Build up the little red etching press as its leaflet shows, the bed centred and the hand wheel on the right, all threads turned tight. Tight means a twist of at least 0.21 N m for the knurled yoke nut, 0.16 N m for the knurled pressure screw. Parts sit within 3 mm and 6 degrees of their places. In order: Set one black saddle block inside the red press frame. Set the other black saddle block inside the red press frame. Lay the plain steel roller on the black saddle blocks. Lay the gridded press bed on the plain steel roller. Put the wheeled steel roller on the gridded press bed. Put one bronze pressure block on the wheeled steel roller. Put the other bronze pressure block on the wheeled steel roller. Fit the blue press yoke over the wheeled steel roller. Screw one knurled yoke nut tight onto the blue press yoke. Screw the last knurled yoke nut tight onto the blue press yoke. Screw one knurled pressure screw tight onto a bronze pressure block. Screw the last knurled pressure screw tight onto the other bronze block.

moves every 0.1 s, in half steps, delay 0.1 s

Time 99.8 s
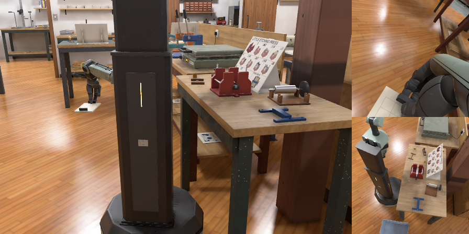C519 R362638754493599486505514599008t519542648i531567649m507570649r486552567e436581678

R500462500e500462500
R500460500e500462500
R500460500e500462500
R500460500e500462500
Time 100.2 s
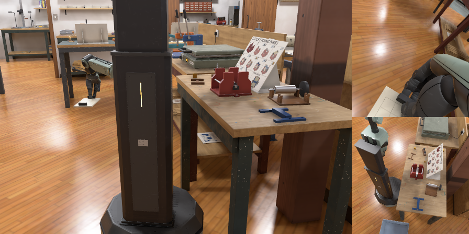C519 R362630754493599486505514599008t519542648i531567649m507570649r486552567e436572678

R500460500e500462500
R500462500e500462500
R500464500e500462500
R500460500e500462500
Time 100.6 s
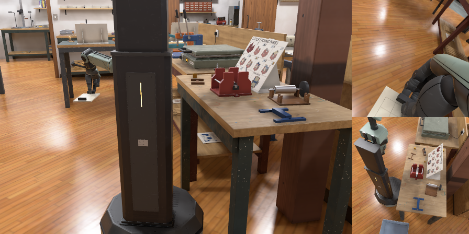C519 R362622754493599486505514599008t519542648i531567649m507570649r486552567e436564678

R500458500e500462500
R502460499e500462500
R502460499e500462500
R500462500e500462500
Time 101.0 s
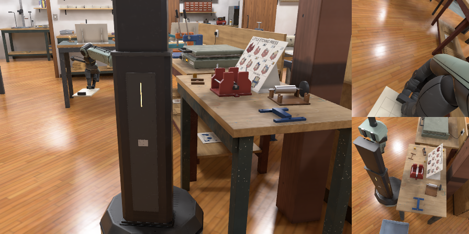C519 R362613754493599486505514599008t519542648i531567649m507570649r486552567e437556678

R500462500e498462501
R500462500e500462500
R500460500e500460500
R500460500e500460500
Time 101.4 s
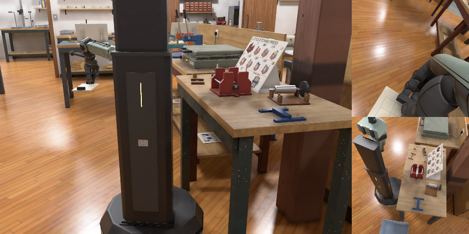C519 R362605754493599486505514599008t519542648i531567649m507570649r486552567e436548678

R501460502e500460500
R501460502e500460500
R500458500e500460500
R500458500e500460500
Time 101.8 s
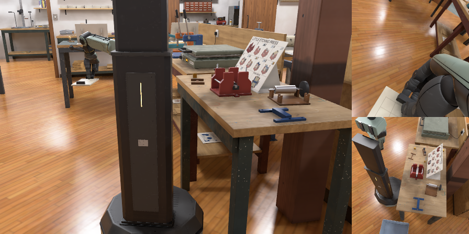C519 R362597754493599486505514599008t519542648i531567649m507570649r486552567e436539678

R500462500e500460500
R500468500e500460500
R502474499e500464500
R502480499e500476500
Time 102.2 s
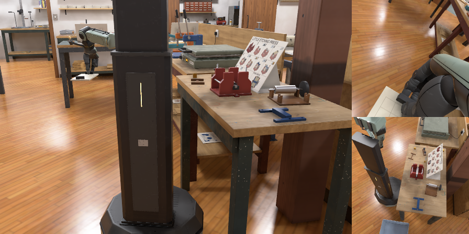C519 R362590754493599486505514599008t519542648i531567649m507570649r486552567e436531678

R500486500e500488500
R500492500e500496500
hold
hold
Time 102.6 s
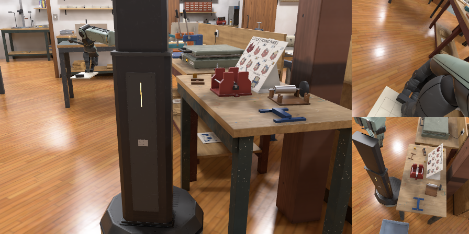C519 R362589754493599486505514599008t519542648i531567649m507570649r486552567e437529678

R514492495498502501500
R532488491498506501500
R552484487497508500500
R565478486499510498500
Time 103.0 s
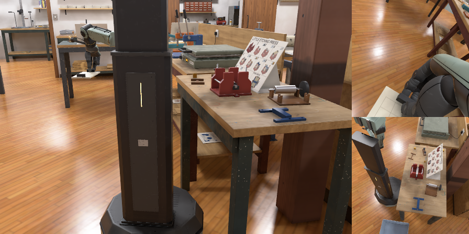C519 R368587752492599486508514599008t519542648i531567649m507570649r486552567e441532675

R579474487499512498500
R589472489497514500500
R594472492497516500500
R597470495499516498500
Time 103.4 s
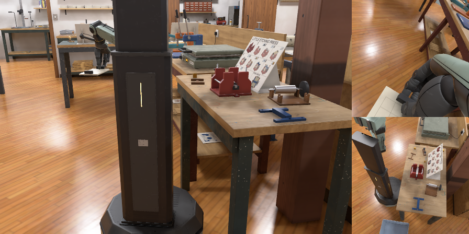C519 R386581750490599488519514597008t519542648i531567649m507570649r486552567e453536668

R597470498499516498500
R595470499499516498500
R596470501499516498500
R598470502497516497500
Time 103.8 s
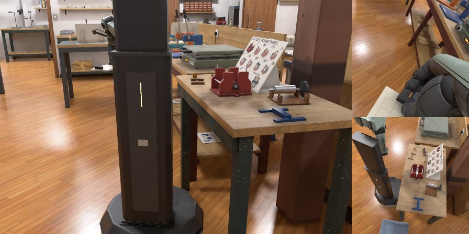C519 R408575749489599490530514594008t519542648i531567649m507570649r486552567e462538662

R596472501497516497500
R596472501499516498500
R597472498499516498500
R597472495499516498500
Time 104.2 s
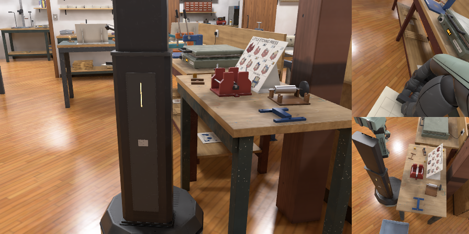C519 R429569749488599491542514590008t519542648i531567649m507570649r486552567e468538656

R597472495499516498500
R597474493499516498500
R596474491499516498500
R596474488499514498500
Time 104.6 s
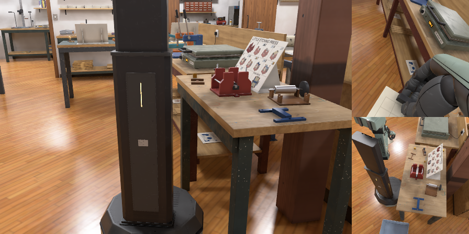C519 R450563748487599493552513584008t519542648i531567649m507570649r486552567e470538650

R596476485499514498500
R596476483499516498500
R596476480499516498500
R597478477499516498500
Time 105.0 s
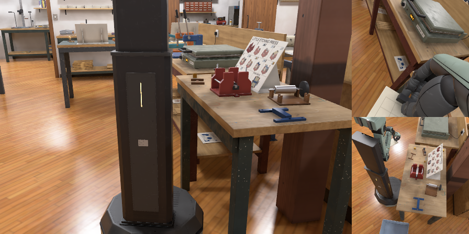C519 R470558744486599494561513578008t519542648i531567649m507570649r486552567e470538645

R594480474499516498500
R594480471499516498500
R594480468499516498500
R593482464499516498500
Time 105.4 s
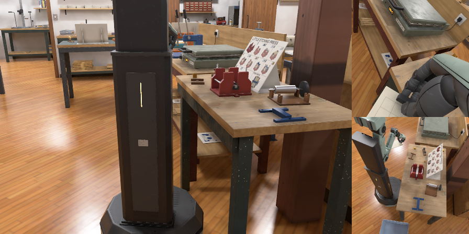C519 R491553737485599497570513570008t519542648i531567649m507570649r486552567e467538642

R591484461499516498500
R589486459497516500500
R591486458497516500500
R591486455497516497500
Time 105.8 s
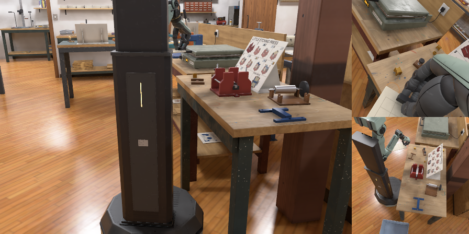C519 R510550728484599498578513562008t519542648i531567649m507570649r486552567e465538644

R588488452497516497500
R587490451499516498500
R587492448497516500500
R586494446497516500500
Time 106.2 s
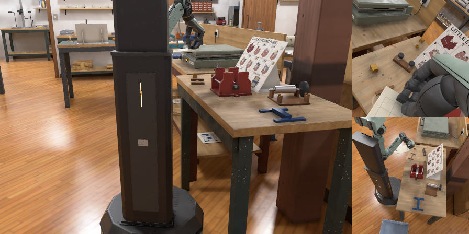C519 R529548717485599500585513552008t519542648i531567649m507570649r486552567e465538649

R585496445497516500500
R583496443499516498500t504532486i498491497m499484491
R582498442499518498500
R582498439497518500500
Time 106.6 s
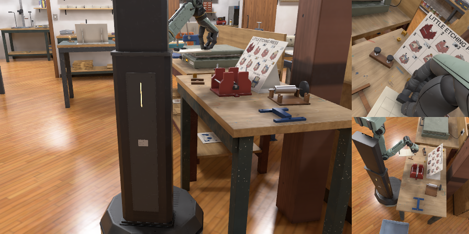C519 R547548705485599503590512541008t519542648i530568649m506570648r486552567e470538653

R581500438497516500500
R582504439499516498500
R581506438497516500500
R578508437497516500500
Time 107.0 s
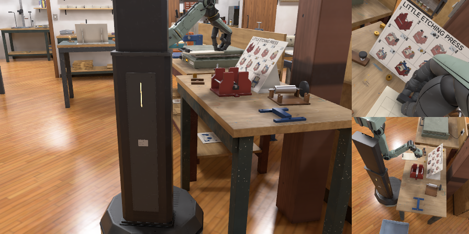C519 R565549691486599504595512530008t519542648i530568649m506570648r486552567e478538655

R578510437499516498500
R578514437498514501500
R579518439498510501500
R578522443
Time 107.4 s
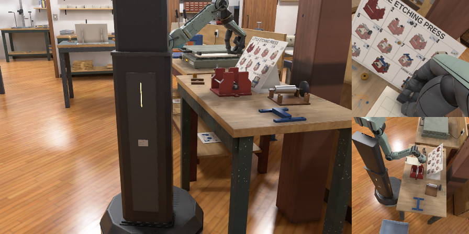C519 R581552678486599506597513521008t519542648i530568649m506570648r486552567e488536655

R570524452
R561524460499502498500
R544520472
R531516484
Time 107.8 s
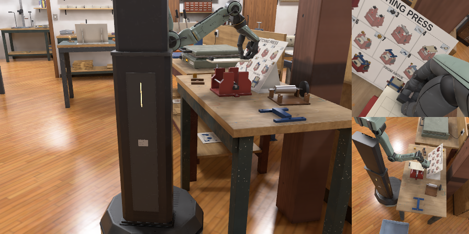C519 R594558669486599506597512520008t519542648i530568649m506570648r486552567e496535653

R518508493
hold
hold
hold
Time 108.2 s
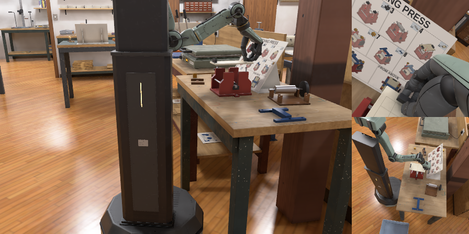C519 R596559668487599506597512519008t519542648i530568649m506570648r486552567e497534653

R501502507503496503500
R505508514505492506500
R505518509504494505500
R503524503
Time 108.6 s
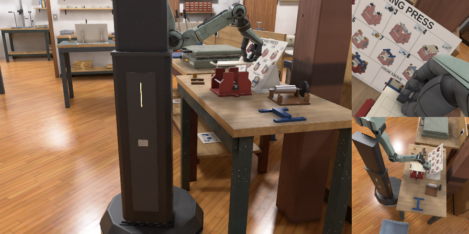C519 R597561670485599508596513524008t519542648i530568649m506570648r486552567e498534653

R498526501
R497522500
R497512500
R500502500t503532486i498489496m501485492
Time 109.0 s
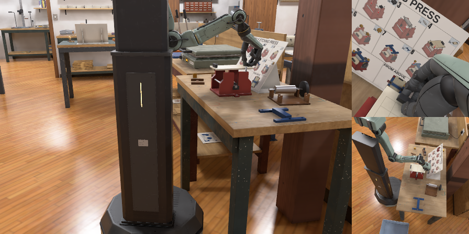C519 R597566670485599508596513524008t519542648i530568649m506570648r486552567e496535653

hold
hold
hold
R499498498
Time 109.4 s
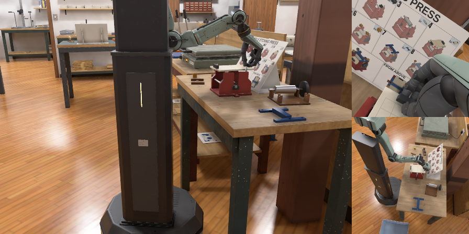C519 R597566670485599508596513524008t518542648i530567649m508570649r486552567e496535653

R499500498498502501500
R499504498
R500506500498502501500
R500508500
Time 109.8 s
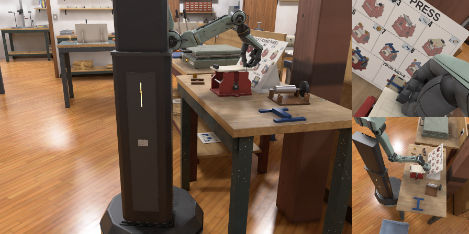C519 R597567670485599508597513522008t518542648i530567649m508570649r486552567e496535653

R500508500
R498508501
R498508501
R500506500
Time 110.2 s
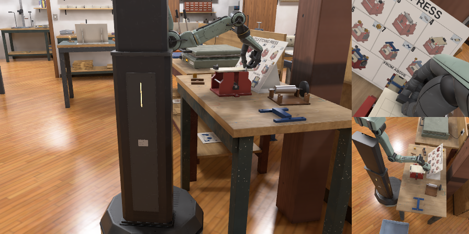C519 R597569670485599507597513522008t518542648i530567649m508571648r486552567e495535653

R499504498
hold
hold
R500490500
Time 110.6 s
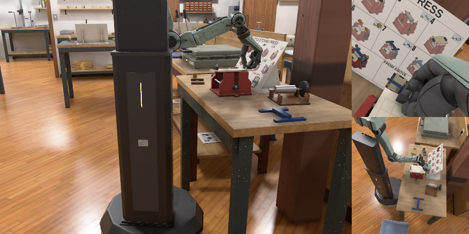C519 R597569670485599507597513522008t518542648i530567649m508571649r486552567e495535653

R500480500
R500484500
R500492500
hold
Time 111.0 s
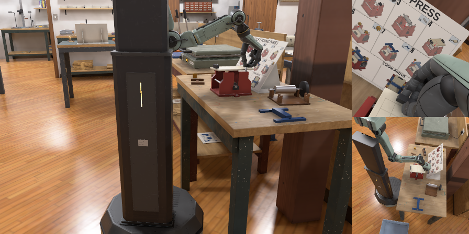C519 R597567670485599507597513522008t518542648i530567649m508571649r486552567e496535653

hold
R500494497501506502500
R500492497504512502500
R499494498503510500500
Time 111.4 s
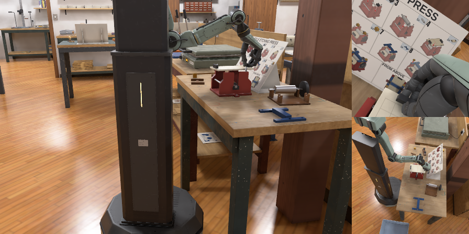C519 R597566670486598510598512518008t518542648i530567649m508571649r486552567e495535653

hold
hold
hold
R500502500
R500506500
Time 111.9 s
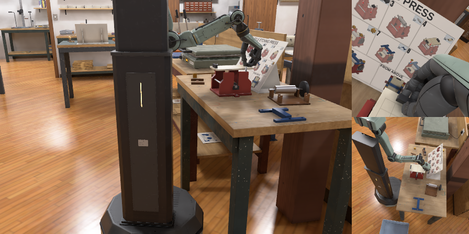C519 R597566670487599510598512516008t518542648i530567649m508571649r486552567e495535653

R499508498t505531486i499490496
R499508498
R500508500
R500508500
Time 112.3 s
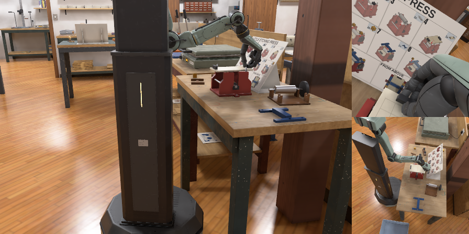C519 R597568670486599510598512516008t518542648i531567649m509571649r486552567e494535653

R500506500
hold
R500500500
hold
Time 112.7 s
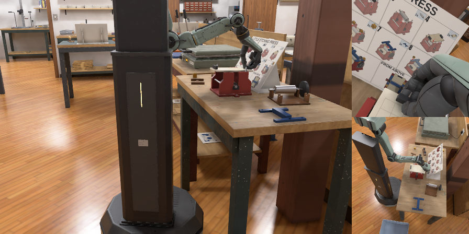C519 R597569670486599510598512516007t518543648i531568649m509571649r486552567e494535653

hold
R498490501
R498482501
R499486498
R499492498501500502500
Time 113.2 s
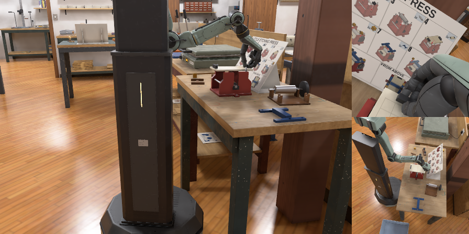C519 R597567670486599510598512516007t518543648i531568649m509571649r486552567e494535653

hold
R500498500
hold
R500498500500502500500t506530487m498483491
R499496498500502497500
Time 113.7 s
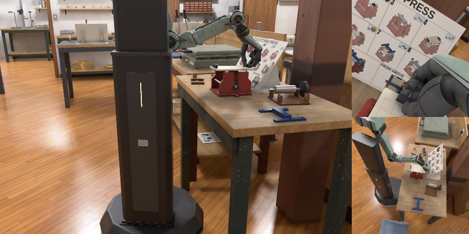C519 R597567670487599511598511516007t518543648i531568649m508571649r486552567e494535653

R499500498
R499506498500500500500
R500510500
R500510500
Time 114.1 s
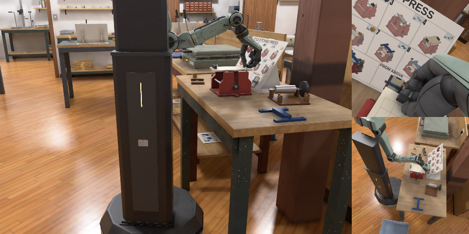C519 R597568670489599511598510515007t519543648i531568649m507571649r486552567e492535653

R500508500
hold
hold
hold
hold
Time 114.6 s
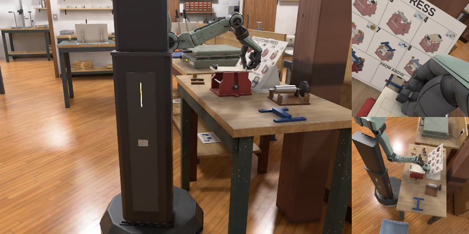C519 R597569670488599511598510516007t519543648i531568649m507571649r486552567e492535653

R498498501500496500500
R498498501500494500500
R500498500500494500500
R500498500498494501500
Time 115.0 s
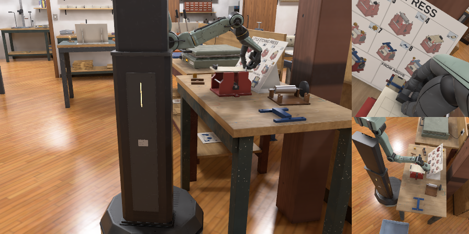C519 R597569670488599511598510519007t519543648i531568649m507570649r486552567e493535653

hold
R500502500500500500500
R500504500
R500506500
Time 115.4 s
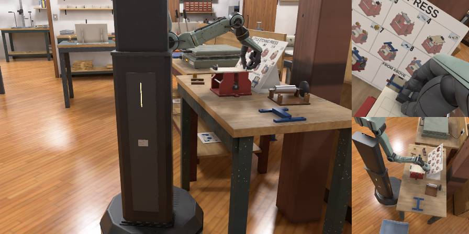C519 R597570670488599511598510520007t519543648i531568649m507570648r486552567e493535653

R500506500498500501500
R499508498
R500508500
R500504500
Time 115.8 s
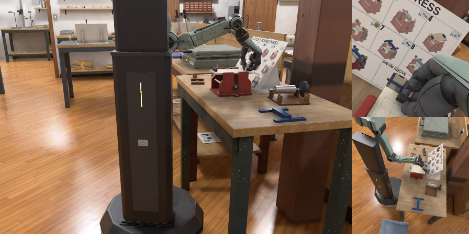C519 R597572670488599511598510520007t519543648i531568649m507570648r486552567e492536653

hold
hold
R499508498
R499520498500500500500
R498526501
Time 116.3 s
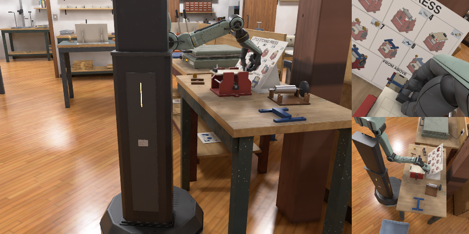C519 R597574670488599510598509520007t519543648i531568649m507570648r486552567e491536653

R498528501499500498500
R500522500
R499518498
R499514498t504530487i497488496m500484493
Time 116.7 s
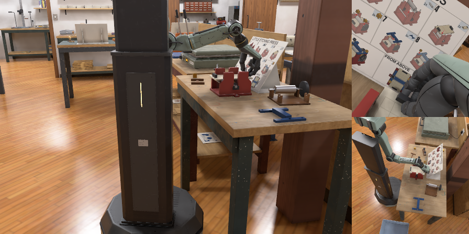C519 R597579670490599510598508520007t520543648i531568649m507570648r486552567e489536653

R499510498500500500500
R500504500
hold
hold
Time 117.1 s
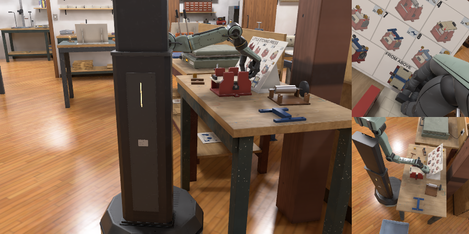C519 R597581670490599510598507520007t520543648i530568650m508570649r486552567e489536653

R500500500500500500500t501516495i499494498m499492497
Rt501500500i501500500m500499500
Rt500499500i500501500m500501500
hold
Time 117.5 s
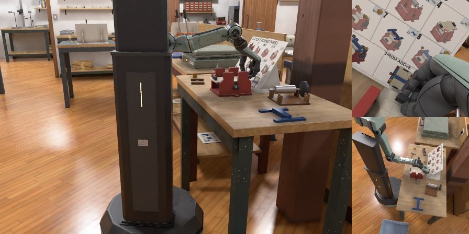C519 R597581670491599510598507520010t520541648i531569650m508570649r486552567e489536653

Rt500500499i499501500m500502500
Rt500499500m500502500
Rt500496500i500505500m500505500r500500501
Rt500491500i500510499m500509500r500498505
Rt500490501i500512500m500511501r500499506
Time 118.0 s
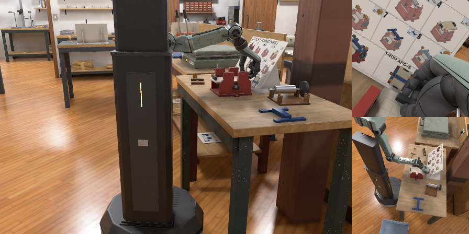C519 R597581670490599510598507520021t520536648i530575650m508576649r486551569e489536653

Rm500507501r500499506
Ri501504500r500499506
Rr500498505
Rr500498504
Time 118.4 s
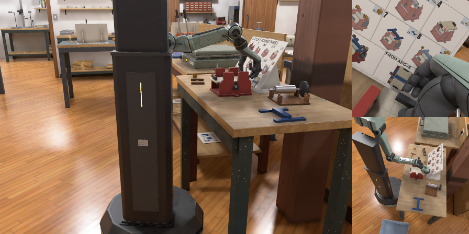C519 R597581670490599510598507520035t520529649i531583650m508583650r486549577e489536653

hold
hold
Rr500500501
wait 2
R500478500t500497500i500503500m500503500
R500450500500498500500t500493500i500507500m500507500
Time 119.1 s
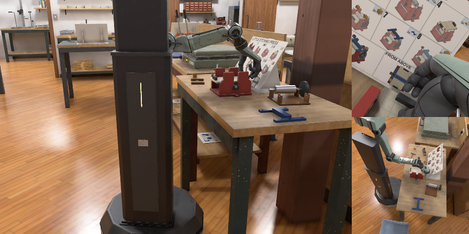C519 R597580670491599510598507520037t520528649i531584650m508584650r486548580e489536653

R504418499498494501500t500490500i500510500m500509500
R510398494497486503500m500508500
R529402485495472507500m500504500
R547416475494458511500
